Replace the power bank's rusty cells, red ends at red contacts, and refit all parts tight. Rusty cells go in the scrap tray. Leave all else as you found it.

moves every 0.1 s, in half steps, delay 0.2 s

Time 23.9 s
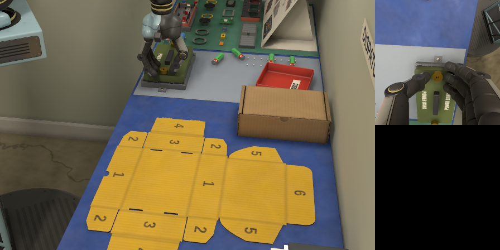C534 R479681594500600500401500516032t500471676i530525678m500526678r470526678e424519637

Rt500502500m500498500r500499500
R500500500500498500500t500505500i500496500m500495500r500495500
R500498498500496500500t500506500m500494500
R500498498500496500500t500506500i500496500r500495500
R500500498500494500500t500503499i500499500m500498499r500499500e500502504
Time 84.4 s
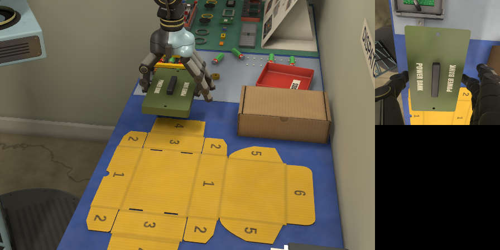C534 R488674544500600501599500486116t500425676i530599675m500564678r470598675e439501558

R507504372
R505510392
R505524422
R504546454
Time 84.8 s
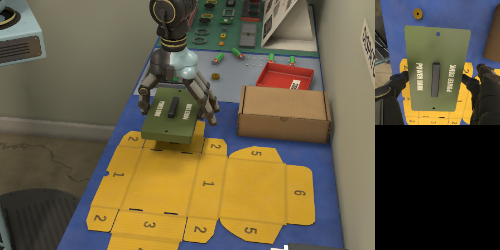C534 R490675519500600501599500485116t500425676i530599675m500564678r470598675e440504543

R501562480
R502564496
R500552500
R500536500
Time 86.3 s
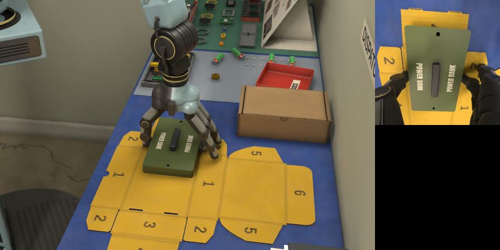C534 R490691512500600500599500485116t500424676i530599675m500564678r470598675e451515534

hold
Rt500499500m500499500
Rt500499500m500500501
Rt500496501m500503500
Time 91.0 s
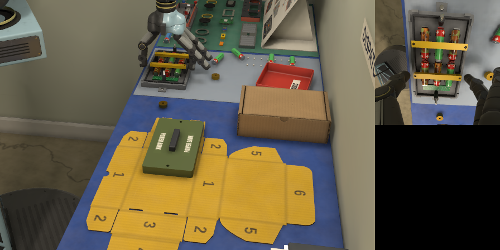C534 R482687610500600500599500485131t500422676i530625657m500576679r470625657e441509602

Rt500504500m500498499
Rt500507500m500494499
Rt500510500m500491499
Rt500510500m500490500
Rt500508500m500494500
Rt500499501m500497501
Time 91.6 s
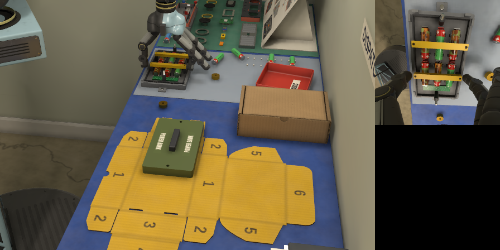C534 R481687610500600500599500485117t500429676i530625657m500569678r470625657e440509602

Rt500499501i500497502m500489501r500497502
Rt500508502i500493506m500476501r500494506
R500500500t500517502i500493506m500466499r500493506
R498500500500498500500i500492506r500492506
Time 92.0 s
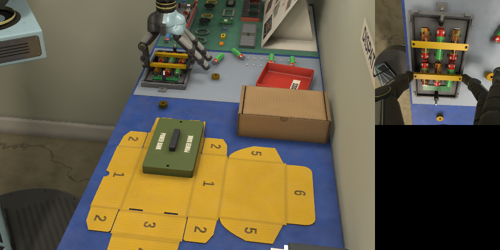C534 R482687610500600500599500485112t500430676i530623658m500565678r470623658e441509602

R498498500500500496500t500521500i500492506m500465497r500492506
R496496500500500492500i500492506r500492506
R496494500499502488500i500492505r500492505
R496494500497500486500i500492505r500492505
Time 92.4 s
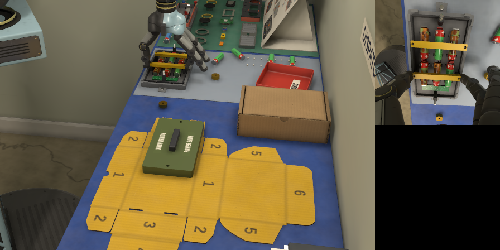C534 R482686610501600500599499485108t500431677i530614666m500563678r470614665e439509602

R498492500497500486500t500519500i500492505m500466497r500492505
R498492502497500486500t500519500i500492505m500468497r500492505
R500494500500500494500t500517501i500492504m500469498r500492505
R500496500500500504500t500517501m500471498r500494503
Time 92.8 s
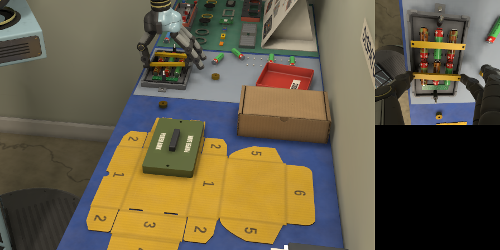C534 R481685611510599499598489485108t500431676i530604672m500563678r470605671e435507606

R500496500501500512500t500515501i500496502m500474499
R500494500501500514500t500514501i500496501m500476499
R500490500503500514500i500497501m500477499r500498501
R500484498503500514500t500519501m500468498
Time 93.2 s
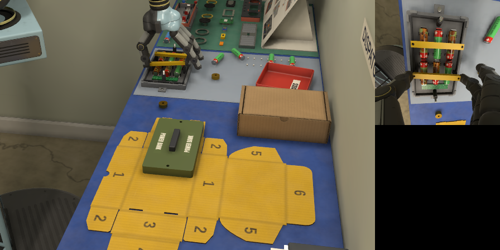C534 R482685611508600499599492485108t500431676i530597675m500563678r470597675e436507604

R500470496502500510500t500520500m500465497r500498501
R500460492500500506500
R501466470500500504500t500521500
R504476444
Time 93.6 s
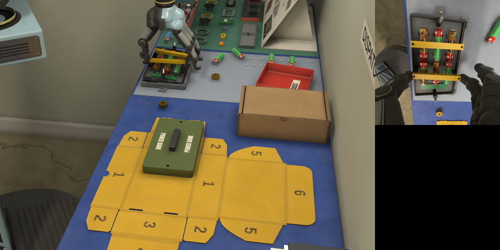C534 R482681610501600500599499485108t500431676i530595676m500562678r470596676e434504600

R506490408
R509494382
R516502359
R524504353t500530503m500477498r500499500
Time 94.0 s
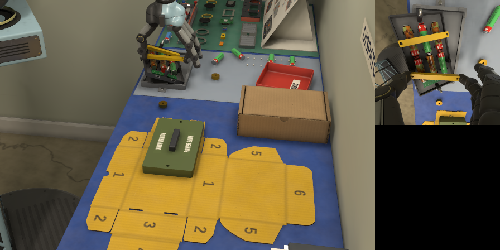C534 R481676598499600500599501485108t500423675i530595676m500554678r470596676e435501590

R528504353t500527504m500488499
R518506359t500506500i500524486m500528501r500523486
R508502364t500493499m500530502r500523487
R504500408t500492499i500521487
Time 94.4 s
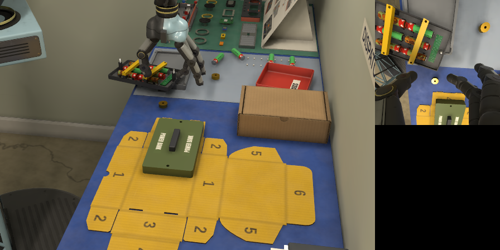C534 R484677570499600501599501485067t500444677i530595676m500534677r470595676e439501571

R502500462i500513490r500513490
hold
R500500504
Ri500502498r500503497
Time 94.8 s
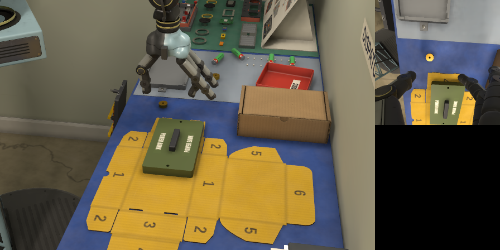C534 R485677555500600501599500485103t500435676i530621660m500562678r470620661e439501564

hold
hold
R500500500r500503497
hold
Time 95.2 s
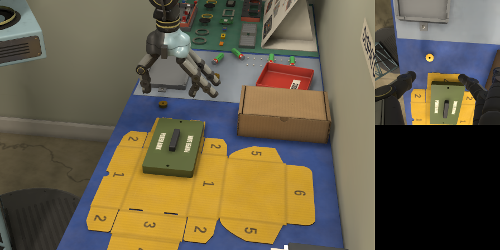C534 R485677555500600500599500485103t500436676i530624657m500562678r470622659e439501564

hold
hold
hold
hold
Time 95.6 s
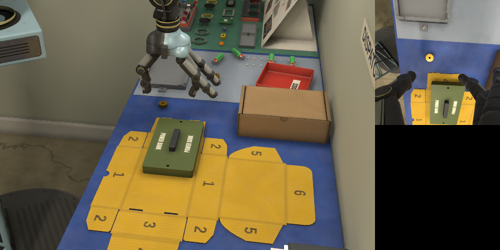C534 R485677555500600500599500485103t500436676i530624657m500562678r470622659e439501564

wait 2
B496500500
B485500500
B470500500
B455500500
B444500500
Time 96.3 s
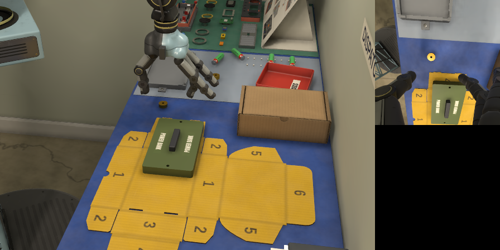C534 R480677553499600500599501485103t500436676i530624657m500562678r470622659e434501562

B439500500
B440500500
B446500500
B457500500
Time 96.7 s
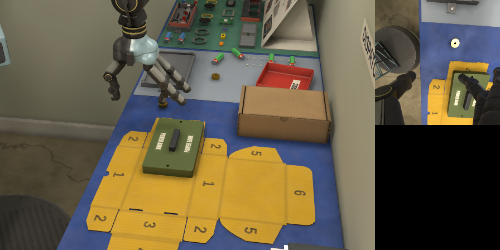C534 R459677543500600500599500485103t500436676i530624657m500562678r470622659e414501553

B472500499
hold
hold
hold
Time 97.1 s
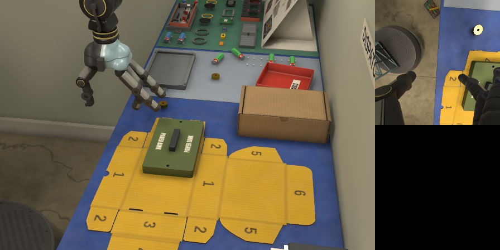C534 R447677538500600500599500485103t500436676i530624657m500562678r470622659e402501547

hold
hold
hold
hold
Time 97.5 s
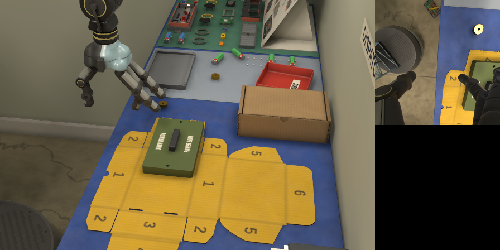C534 R448677538500600500599500485103t500436676i530624657m500562678r470622659e402501547

Rt500497501i500498502m500503500r500501499
Rt500489502i500489509m500510501r500492506
Rt500481502i500477516m500518501r500479514
Rt500479501i500475517m500519501r500479514
Rt500481498i500477513m500518499r500480510
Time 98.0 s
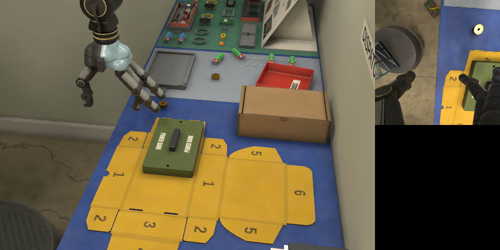C534 R448677538500600500599500485115t500430677i530619662m500568679r470616665e402501547

Rt500489498i500485507m500512498
Rt500494498
Rt500497499
Rm500501500
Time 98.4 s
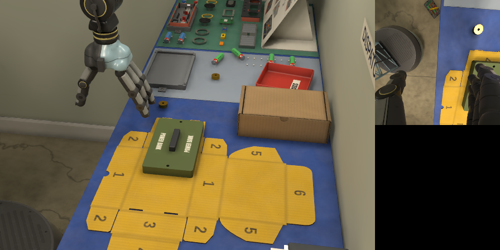C534 R448677538500600500599500485152t500410677i530593677m500589678r470590679e402501547

R491500516500498500500
R480500537500494500500
R463500568500490500500
R450502592500486500500
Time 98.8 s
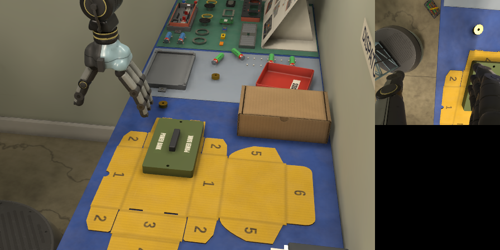C534 R447677540500600500599500486152t500407676i530591678m500591678r470591678e402501549

R441502609500484500500
R437502615500484500500
R437502617500484500500
R437502617500484500500
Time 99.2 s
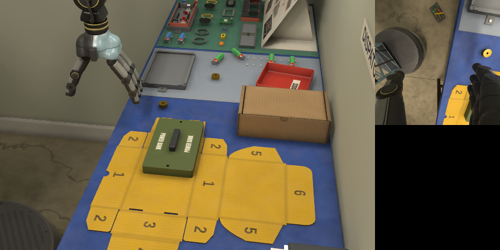C534 R437677558500600500600500496152t500407676i530591678m500591678r470591678e397499561

R439504615502482502500
R437504613502482502500
R443508613502484502500
R445514617502484500500
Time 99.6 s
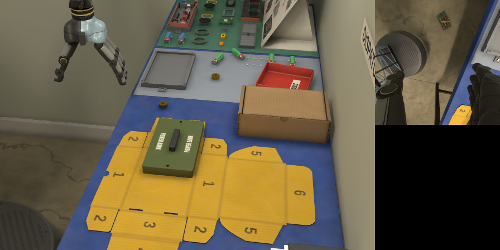C534 R425678581500600500600500507152t500407676i530591678m500591678r470591678e390498576

R449526618500482500500
R455538618500482500500
R461550616502482502500
R469560613502482502500
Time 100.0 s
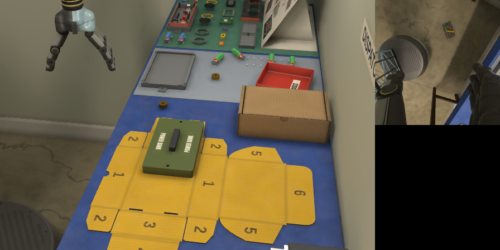C534 R414682604500600499598500519152t500407676i530591678m500591678r470591678e386502594

R479568607502482500500
R485578605502484500500
R490584601502484500500
R496588596502484500500
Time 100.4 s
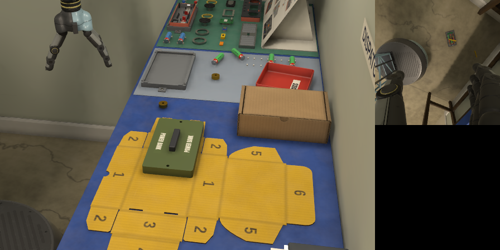C534 R408694627500600499595500531152t500407676i530591678m500591678r470591678e388514613

R496588596502484500500
R496590596502486500500
R498588594502486498500
R496588594502484498500
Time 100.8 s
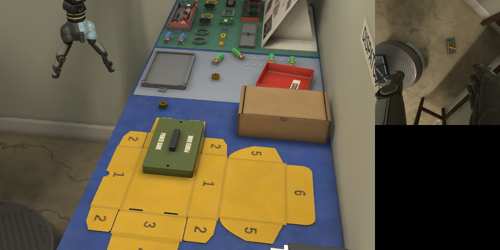C534 R407712646499600499591501541152t500407676i530591678m500591678r470591678e390532631

R496586592502484498500
R496584588502486500500
R497572576502488500500
R499554558504490500500
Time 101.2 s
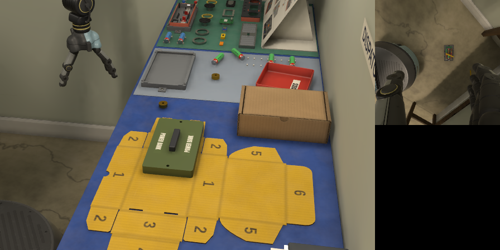C534 R406730665500600499586501551152t500407676i530591678m500591678r470591678e388550645

R499532534
R503512514502498498500
hold
R500498500
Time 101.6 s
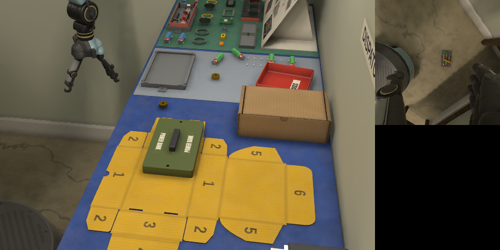C534 R406740675499600500583501555152t500407676i530591678m500591678r470591678e387559650

hold
hold
R500508500e502508498
R500524500e502524498
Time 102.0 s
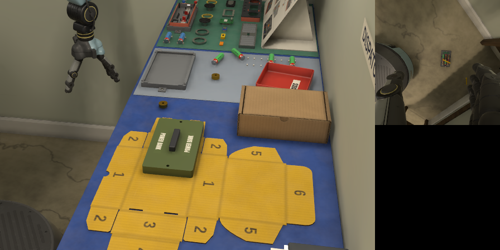C534 R406740676500600500583500556152t500407676i530591678m500591678r470591678e387559650

R500542498e502542500
R500554500e502552502
R500556500e502556504
R500550500e500550502
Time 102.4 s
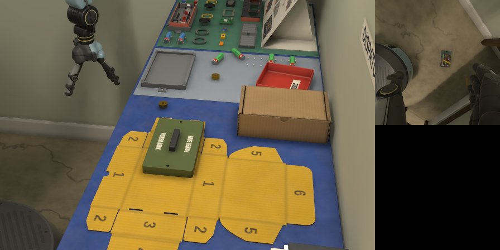C534 R406746676500600500583500556152t500407676i530591678m500591678r470591678e387566650

R500544500e500544500
R500542498e500542498
R500546500e500546500
R500544500e500544500
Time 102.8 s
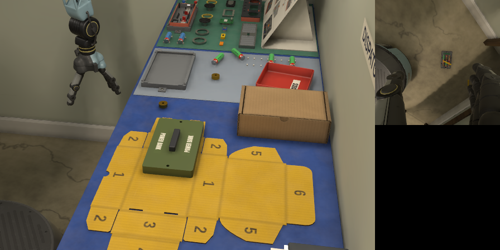C534 R406756676500600500583500556152t500407676i530591678m500591678r470591678e387576650

R500536500e498536498
R500520500e498522496
R500506500e498508496
Re500500498
